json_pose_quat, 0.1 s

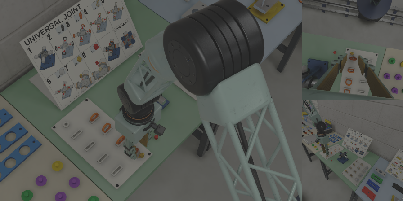R 692 -179 80, 0 -1 -100, -4 100 -1, 48. Base. Camera 293 255 1359, 33 -40 -86, -74 -68 3
{"arm": {"position": [0.692, -0.179, 0.080], "rotation": [0.001, -0.019, 1.000, -0.005], "gripper": 0.048}, "base": [0.000, 0.000, 0.000]}

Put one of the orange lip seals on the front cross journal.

{"arm": {"position": [0.691, -0.175, 0.073], "rotation": [0.000, -0.003, 1.000, 0.001]}}
